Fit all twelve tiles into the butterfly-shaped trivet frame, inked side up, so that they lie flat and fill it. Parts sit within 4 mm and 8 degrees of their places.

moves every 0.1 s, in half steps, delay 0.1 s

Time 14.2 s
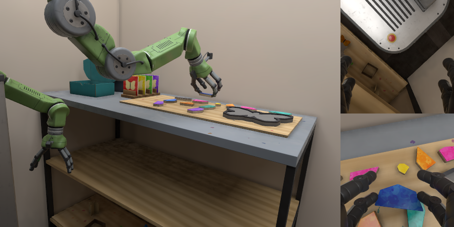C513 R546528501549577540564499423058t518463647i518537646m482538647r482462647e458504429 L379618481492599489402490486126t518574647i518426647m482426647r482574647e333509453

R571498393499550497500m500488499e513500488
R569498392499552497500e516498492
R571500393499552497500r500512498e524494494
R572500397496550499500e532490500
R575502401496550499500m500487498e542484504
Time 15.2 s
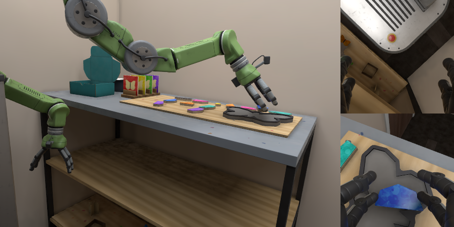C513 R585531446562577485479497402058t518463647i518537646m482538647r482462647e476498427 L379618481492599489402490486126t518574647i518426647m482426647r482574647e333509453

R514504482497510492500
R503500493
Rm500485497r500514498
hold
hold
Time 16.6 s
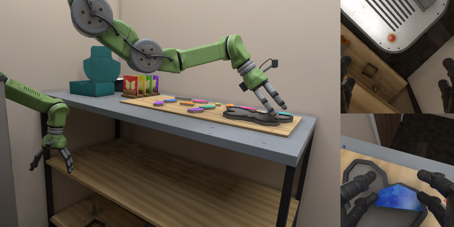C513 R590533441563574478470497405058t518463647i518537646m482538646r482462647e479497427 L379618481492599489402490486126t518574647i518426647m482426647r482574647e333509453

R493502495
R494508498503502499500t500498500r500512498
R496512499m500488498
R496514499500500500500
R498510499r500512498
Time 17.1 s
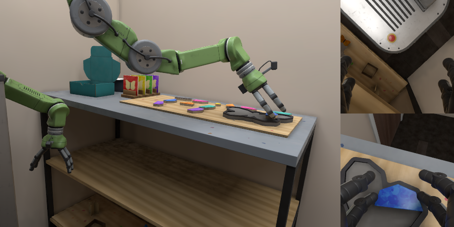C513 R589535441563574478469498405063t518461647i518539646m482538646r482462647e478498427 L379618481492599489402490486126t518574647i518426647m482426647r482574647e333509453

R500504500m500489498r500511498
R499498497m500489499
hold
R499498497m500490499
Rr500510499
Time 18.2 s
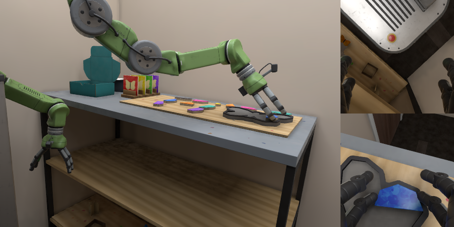C513 R589536440563574477469497405070t518457647i518543647m482539647r482461647e478498427 L379618481492599489402490486126t518574647i518426647m482426647r482574647e333509453

Rm500503500r500498500
Rm500504500r500497500
Rm500504500r500495500
Rm500504500r500495500
Rm500503500
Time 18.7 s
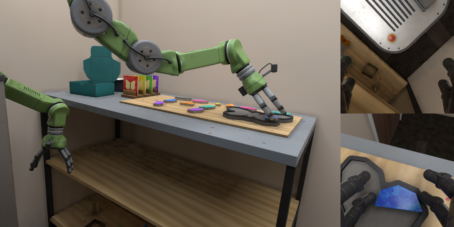C513 R589536440563574477469497405076t518454647i518546646m482543647r482458647e478498427 L379618481492599489402490486126t518574647i518426647m482426647r482574647e333509453

hold
hold
R498478499t500506500i500494500m500494500r500506500
R497460503t500511500i500489500m500488500r500512500
R487458512501494503500t500512500i500488500m500488500r500512500
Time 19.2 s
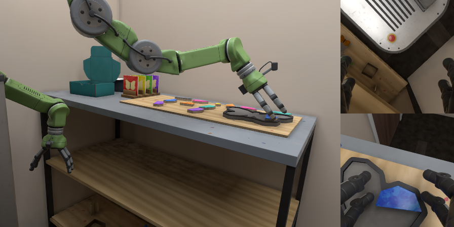C513 R589534440563574477469497405071t518457647i518543647m482543647r482457647e478498427 L379618481492599489402490486126t518574647i518426647m482426647r482574647e333509453

R475468524501486507500t500512500i500488500m500489500r500512500
R457474543501476507500t500503499i500495499m500495499r500505499
R440480562502466505500t500501500i500499500m500498500r500501500
R426488576503458508500t500501500i500499500m500499500r500501500
R418494586503454510500t500506499i500494499m500494499r500506499
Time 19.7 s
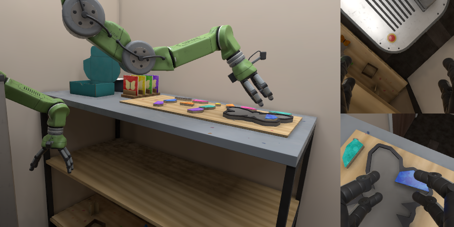C513 R579527452563578492490498401049t518468646i518532646m482531646r482468646e473499427 L379618481492599489402490486126t518574647i518426647m482426647r482574647e333509453

R416498591502452512500t500502500i500498500m500498500r500502500
R418502592500450511500t500502500i500497500m500497500r500503500
R418506592499450513500t500499501i500500501m500501501r500499501
R417512589499452513500
R425518580498458510500m500501500
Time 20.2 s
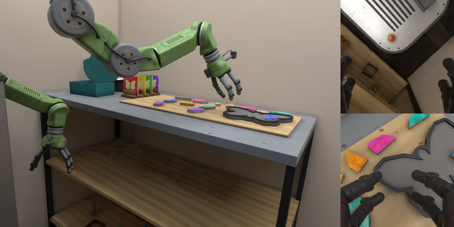C513 R557527478552583518534499406042t518471647i518529646m482528647r482471647e463501427 L379618481492599489402490486126t518574647i518426647m482426647r482574647e333509453

R440520564498466510500e492508510 Le500498500
R459518544499476508500
R476512527500484504500
R487506512
R495502502
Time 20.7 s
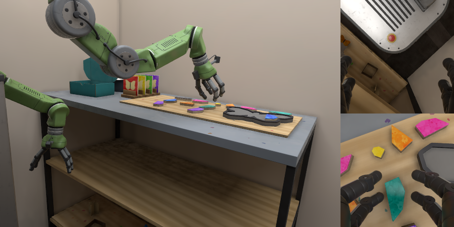C513 R545532491542586528556500417042t518471647i518529647m482529646r482471647e460502429 L379618481492599489402490486126t518574647i518426647m482426647r482574647e333509453

hold
hold
R496518499
R496538499
R496540499
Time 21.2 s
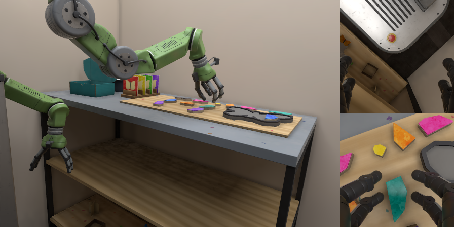C513 R544535491541587528556500417042t518471647i518529647m482529646r482471647e460503429 L379618481492599489402490486126t518574647i518426647m482426647r482574647e333509453

R498528499
R496514499
hold
hold
R499498497
hold
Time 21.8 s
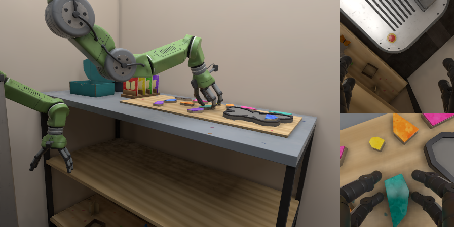C513 R544540491542587528556500417042t518471647i518529647m482529646r482471647e459504428 L379618481492599489402490486126t518574647i518426647m482426647r482574647e333509453

hold
hold
R501498498
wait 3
Rt500506500i500495500m500495500r500505500
hold
Rt500506500i500495500r500505500
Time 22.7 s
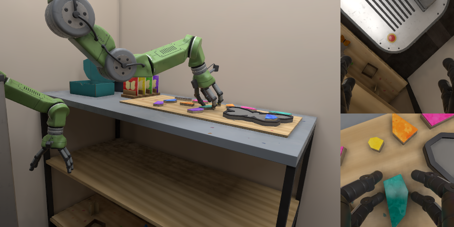C513 R544540491542587528556500417037t518474647i518527647m482527646r482473647e459504428 L379618481492599489402490486126t518574647i518426647m482426647r482574647e333509453

Rt500504500i500495500m500495500r500505500
Rt500504499i500496499m500496499r500505499
Rt500504498i500494498m500494498r500508498
Rt500501500i500499500m500497500r500503499
Rt500499501r500504500
Rt500498501m500496500
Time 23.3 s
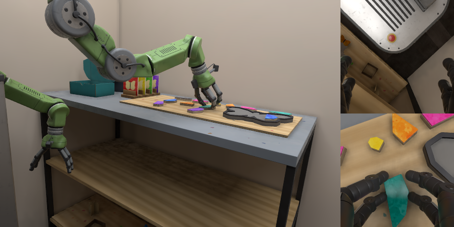C513 R544540491542587528556500417024t518480646i518520646m482524647r482476647e459504428 L379618481492599489402490486126t518574647i518426647m482426647r482574647e333509453

Rr500505499
R498500499m500495500
Rr500506498
Rm500494499
R498502499r500507498
Rm500493498
hold
Rm500492498r500508498
hold
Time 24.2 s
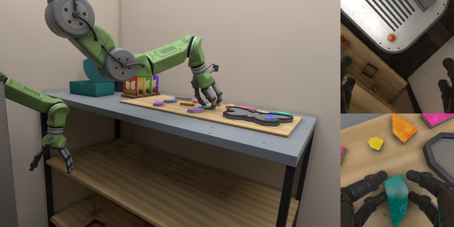C513 R544540491542586528556500417026t518479647i518521646m482523647r482477647e459504428 L379618481492599489402490486126t518574647i518426647m482426647r482574647e333509454

R498498499
R498486499m500491498r500509498
R499470497
R506458490m500490497r500510497
R516458476
R529460460498502499500
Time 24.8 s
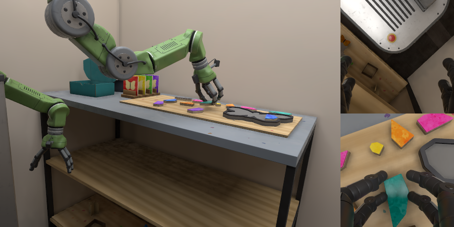C513 R545534490542586528556500417026t518479647i518521646m482523647r482477647e460503428 L379618481492599489402490486126t518574647i518426647m482426647r482574647e333509453

R540470445m500489497r500511497
R549482431498502499500
R554492425498504499500m500489496
R556500421498504499500r500512497
R555506423497504497500m500488496
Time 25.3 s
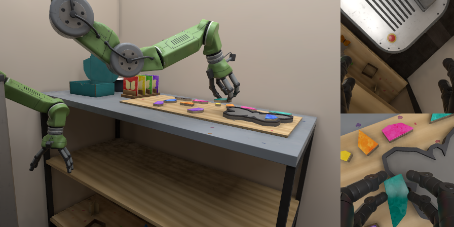C513 R558529473542587526554499416026t518479647i518521646m482523647r482477647e465501425 L379618481492599489402490486126t518574647i518426647m482426647r482574647e333509453

R548512433r500513496
R537516446m500488496
R526512463498502499500
R514510476m500487496r500514496
hold
